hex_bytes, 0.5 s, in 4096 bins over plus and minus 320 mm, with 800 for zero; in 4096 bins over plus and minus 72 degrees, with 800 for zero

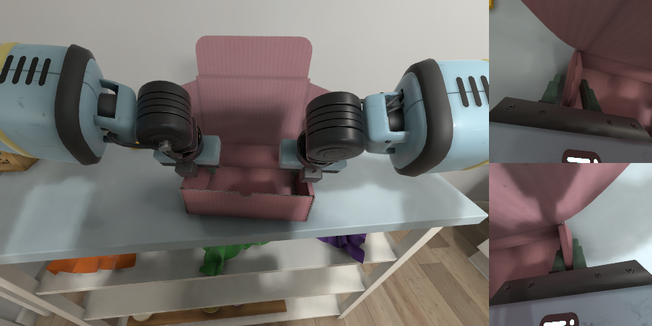R 124 308 346, 4 84 54, 100 0 -8, 9. L -97 305 350, 4 86 50, 100 0 -7, 37. Base. Head 0 40. Camera 333, 0 64 77, 100 0 0

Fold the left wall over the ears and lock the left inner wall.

800800800800800800F118027FE8008057F77F7D66800800800800800
